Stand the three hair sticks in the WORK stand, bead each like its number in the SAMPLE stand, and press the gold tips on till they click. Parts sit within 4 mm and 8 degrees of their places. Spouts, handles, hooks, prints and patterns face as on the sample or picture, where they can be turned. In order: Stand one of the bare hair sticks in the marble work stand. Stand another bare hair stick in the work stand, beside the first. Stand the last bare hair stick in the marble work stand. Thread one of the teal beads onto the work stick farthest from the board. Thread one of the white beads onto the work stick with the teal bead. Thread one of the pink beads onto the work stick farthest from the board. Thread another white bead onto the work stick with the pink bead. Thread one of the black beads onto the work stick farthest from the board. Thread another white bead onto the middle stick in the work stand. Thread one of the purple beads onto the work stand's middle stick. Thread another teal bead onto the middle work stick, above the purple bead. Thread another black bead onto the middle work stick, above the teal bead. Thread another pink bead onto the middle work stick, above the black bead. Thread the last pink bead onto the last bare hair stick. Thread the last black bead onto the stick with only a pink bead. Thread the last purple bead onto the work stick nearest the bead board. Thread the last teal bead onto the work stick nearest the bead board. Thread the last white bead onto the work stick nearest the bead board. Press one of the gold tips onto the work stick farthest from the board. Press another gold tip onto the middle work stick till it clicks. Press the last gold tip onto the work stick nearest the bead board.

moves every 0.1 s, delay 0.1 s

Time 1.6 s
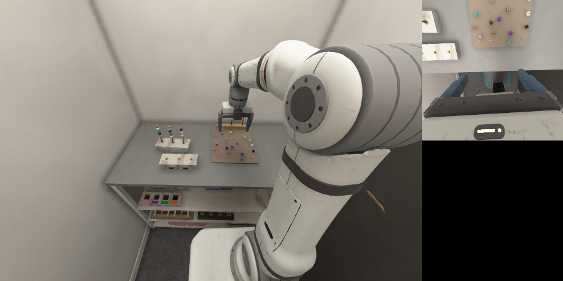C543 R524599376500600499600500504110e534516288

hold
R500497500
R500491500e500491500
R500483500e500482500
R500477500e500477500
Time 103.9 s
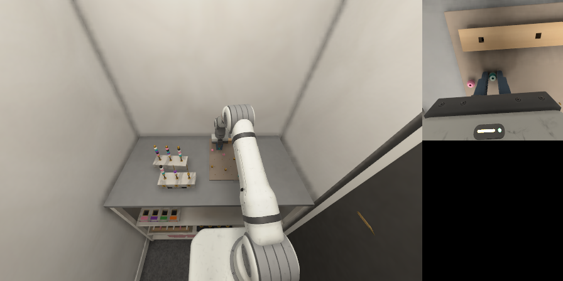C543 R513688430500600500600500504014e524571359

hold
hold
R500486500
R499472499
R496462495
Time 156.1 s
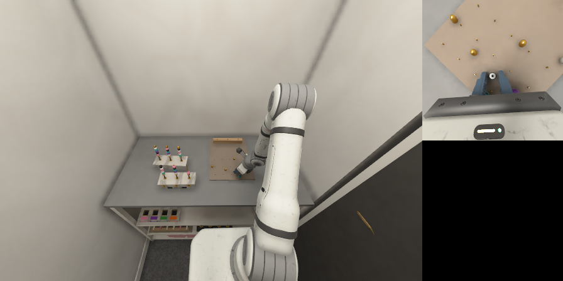C543 R538687384467590529566500575024e552545340

R500500500
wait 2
R494497498495504502500
R487494495489508504500
R485493494487510504500
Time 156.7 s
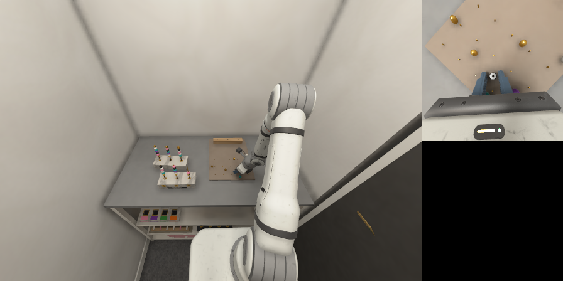C543 R536686383466590526569505572024e550545339

R487493493487511503500
R490493493487512501500
R493493494487512499500
R496494495488512497500
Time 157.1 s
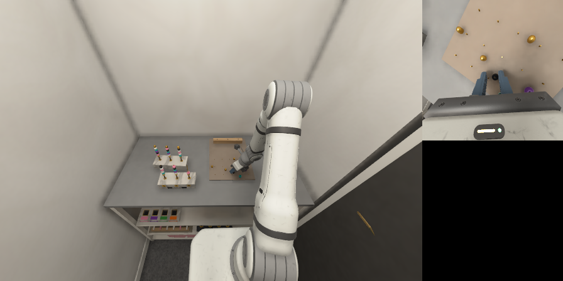C543 R531683380467593513579520558024e546542338

R499495496488513496500
R502495498489513494500
R504496500491514493500
R507496503493514492500
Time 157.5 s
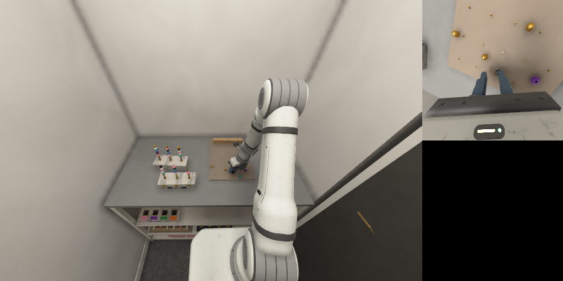C543 R531681379475597503590522539024e542541337

R509496505495514491500
R510495507497514490500
R510495508498514490500
R510496509499514490500
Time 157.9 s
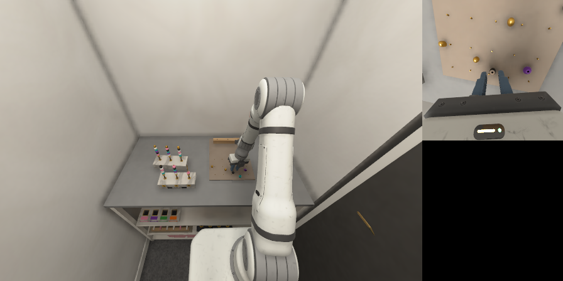C543 R535679381489599500598511519024e539540336

R509496509500514490500
R505497505500509494500
hold
R501500500
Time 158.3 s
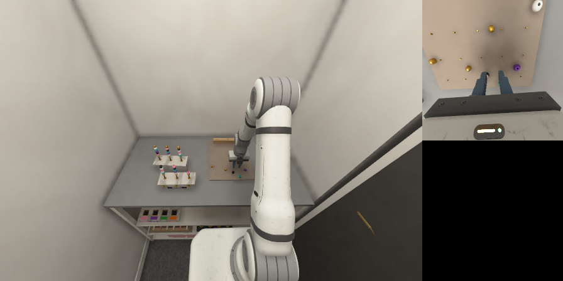C543 R538678384500600500600500503024e538540336

hold
R499500499
R493501494
R488503490
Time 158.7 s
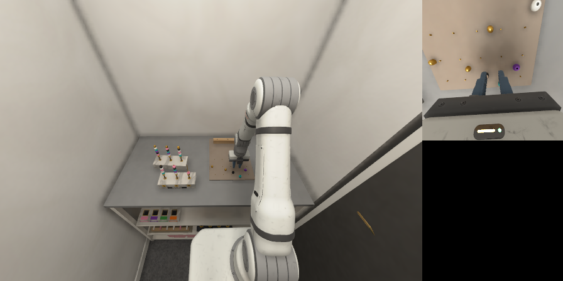C543 R537678384500600500600500503024e537540336

R488508491
R492512495
R497516497
R499517499
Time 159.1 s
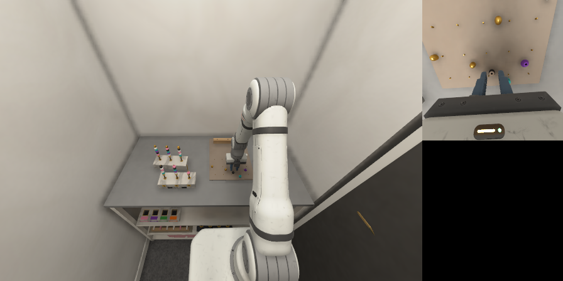C543 R533682381500600500600500503024e535542338

R499514499
R500510500
R500505500
hold
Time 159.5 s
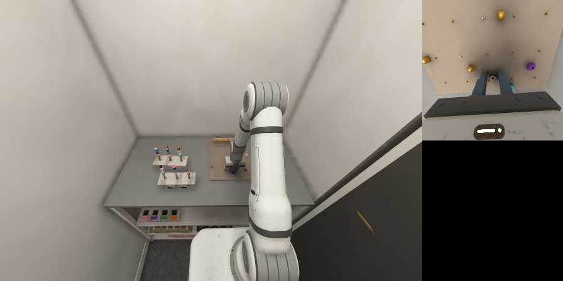C543 R533688380500600500600500503024e535545341

hold
R500500500500500500488
hold
hold
hold
